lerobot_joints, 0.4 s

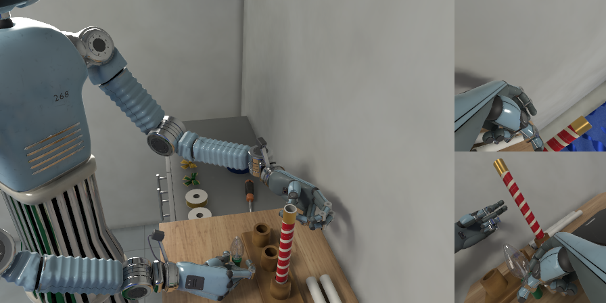R joints 40 23 -69 65 -122 -11 -114, 544 141 43, -16 92 -36, 98 17 0, 18, tips 17 59 128, 16 118 127, 7 69 82, -9 63 72, -21 60 63. L joints 25 18 14 65 99 -45 4, 657 216 191, 17 -98 0, -98 -17 0, 50, tips 16 -56 128, 25 -122 127, 7 -123 128, -10 -63 72, -21 -61 63. Torso joints 594. Camera 883 -390 791, -47 68 -56, 82 57 0
{"right_j1.pos": 39.8, "right_j2.pos": 22.8, "right_j3.pos": -69.0, "right_j4.pos": 65.5, "right_j5.pos": -121.7, "right_j6.pos": -10.8, "right_j7.pos": -113.8, "right_grip.pos": 17, "right_thumb_x.pos": 16.8, "right_thumb_y.pos": 59.0, "right_thumb_z.pos": 127.7, "right_index_x.pos": 16.4, "right_index_y.pos": 118.2, "right_index_z.pos": 127.2, "right_middle_x.pos": 6.6, "right_middle_y.pos": 69.3, "right_middle_z.pos": 81.8, "right_ring_x.pos": -9.1, "right_ring_y.pos": 63.1, "right_ring_z.pos": 71.7, "right_little_x.pos": -20.6, "right_little_y.pos": 60.5, "right_little_z.pos": 63.0, "left_j1.pos": 25.1, "left_j2.pos": 18.3, "left_j3.pos": 13.9, "left_j4.pos": 64.7, "left_j5.pos": 98.7, "left_j6.pos": -44.8, "left_j7.pos": 3.7, "left_grip.pos": 47, "left_thumb_x.pos": 16.4, "left_thumb_y.pos": -55.7, "left_thumb_z.pos": 127.7, "left_index_x.pos": 25.5, "left_index_y.pos": -122.3, "left_index_z.pos": 127.4, "left_middle_x.pos": 6.5, "left_middle_y.pos": -122.8, "left_middle_z.pos": 127.6, "left_ring_x.pos": -9.8, "left_ring_y.pos": -62.7, "left_ring_z.pos": 71.9, "left_little_x.pos": -21.0, "left_little_y.pos": -60.7, "left_little_z.pos": 62.6, "t1.pos": 594.2}

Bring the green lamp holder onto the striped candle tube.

{"right_j1.pos": 39.8, "right_j2.pos": 23.2, "right_j3.pos": -69.0, "right_j4.pos": 65.7, "right_j5.pos": -121.7, "right_j6.pos": -10.9, "right_j7.pos": -113.7, "right_grip.pos": 10, "right_thumb_x.pos": 15.8, "right_thumb_y.pos": 63.0, "right_thumb_z.pos": 126.7, "right_index_x.pos": 16.4, "right_index_y.pos": 113.2, "right_index_z.pos": 127.2, "right_middle_x.pos": 6.8, "right_middle_y.pos": 68.5, "right_middle_z.pos": 81.8, "right_ring_x.pos": -9.2, "right_ring_y.pos": 63.2, "right_ring_z.pos": 71.9, "right_little_x.pos": -20.5, "right_little_y.pos": 60.4, "right_little_z.pos": 62.7, "left_j1.pos": 25.1, "left_j2.pos": 18.3, "left_j3.pos": 13.9, "left_j4.pos": 64.7, "left_j5.pos": 98.7, "left_j6.pos": -44.8, "left_j7.pos": 3.6, "left_grip.pos": 47, "left_thumb_x.pos": 16.4, "left_thumb_y.pos": -55.4, "left_thumb_z.pos": 127.7, "left_index_x.pos": 25.7, "left_index_y.pos": -123.2, "left_index_z.pos": 127.4, "left_middle_x.pos": 7.4, "left_middle_y.pos": -122.5, "left_middle_z.pos": 127.2, "left_ring_x.pos": -10.1, "left_ring_y.pos": -62.8, "left_ring_z.pos": 71.5, "left_little_x.pos": -20.3, "left_little_y.pos": -60.7, "left_little_z.pos": 63.1, "t1.pos": 594.2}
